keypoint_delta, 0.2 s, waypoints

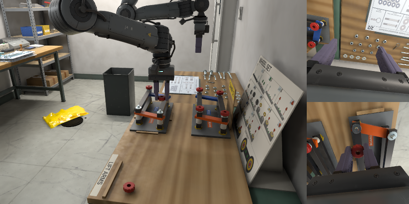R 30 340 879, 1 100 -1, -99 1 12, 29. L 227 217 1239, 0 100 0, 19 0 98, 94. Base. Camera 1267, 0 38 92, 100 1 0

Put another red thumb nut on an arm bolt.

R510499586489500515507500489 L500500500 B500500500
